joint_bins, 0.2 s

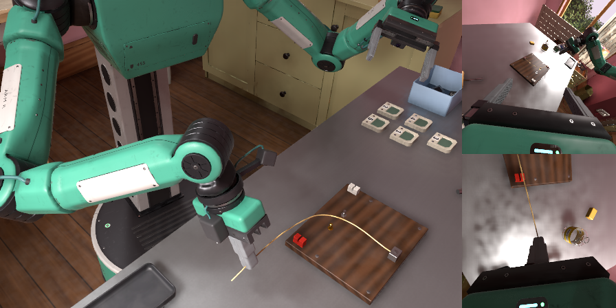R joints 57 29 -45 93 -128 95 -58, 697 -171 98, 33 15 -93, 92 18 35, 0. L joints 23 41 12 114 -89 86 -12, 558 323 230, 46 -76 -45, -74 -61 27, 110. Torso joints 588. Camera 1020 -433 667, -63 44 -64, 58 82 0

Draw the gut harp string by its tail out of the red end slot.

128 128 128 128 128 128 128 1 128 128 128 128 128 128 128 255 128
